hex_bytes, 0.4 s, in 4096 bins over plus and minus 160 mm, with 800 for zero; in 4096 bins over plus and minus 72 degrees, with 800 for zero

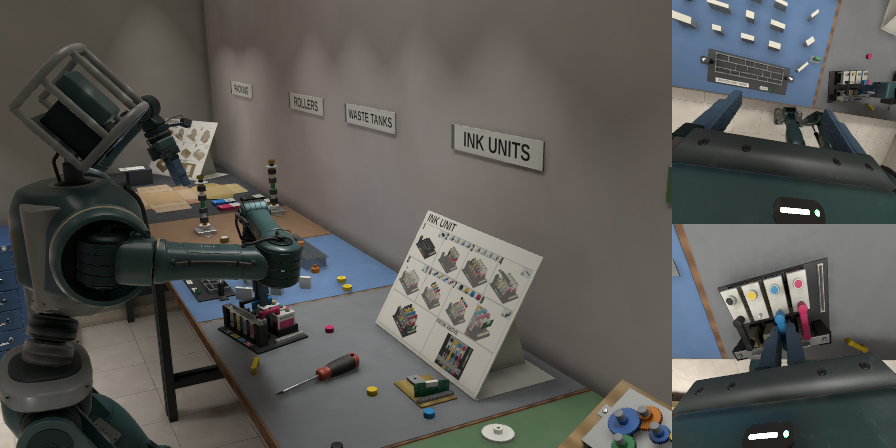R -198 613 1583, 1 100 0, 61 0 -79, 9. L -426 384 1885, 36 93 -1, 37 -16 -91, 110. Base. Camera 703, -1 27 96, 100 4 0

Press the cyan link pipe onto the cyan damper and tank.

7FF8008398147FB802FFF800800800800800800000800800800
